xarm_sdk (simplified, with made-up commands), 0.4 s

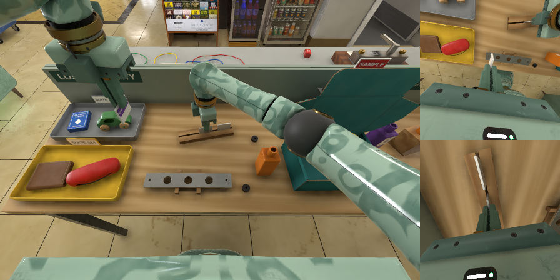R 552 15 853, 1 1 -100, -98 -21 -1, 3. L 420 192 1097, 0 0 -100, -9 -100 0, 3. Base. Head 0 55. Camera 143 0 1351, 57 0 -82, 0 -100 0
right.set_servo_cartesian([552.1, 14.8, 852.8, -179.6, 0.3, -77.6])
right.set_gripper_position(23)
left.set_servo_cartesian([419.9, 192.2, 1096.5, -180.0, -0.1, -5.2])
left.set_gripper_position(23)
base.move(0.0, 0.0, 0.0)
head.move(0.1, 55.1)

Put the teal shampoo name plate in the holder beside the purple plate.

right.set_servo_cartesian([551.6, 15.0, 877.3, -179.5, 0.3, -77.7])
right.set_gripper_position(3)
left.set_servo_cartesian([419.9, 192.2, 1096.6, -180.0, 0.0, -5.1])
left.set_gripper_position(3)
base.move(0.2, 0.2, 0.0)
